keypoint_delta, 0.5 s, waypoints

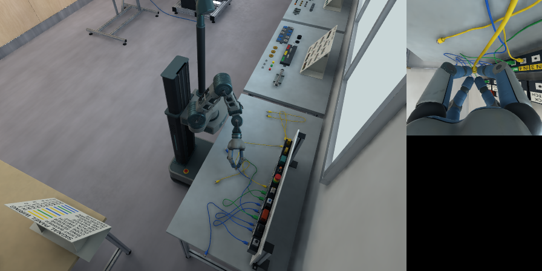R 182 1260 706, -3 57 -82, 69 -58 -43, 14, tips 0 -19 157, 20 0 157, 0 14 155, -14 0 155. Base. Camera 1385, -1 81 59, 100 1 0

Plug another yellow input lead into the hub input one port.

R486486460563485489562489509t500503499i495500498m500500500r501500500
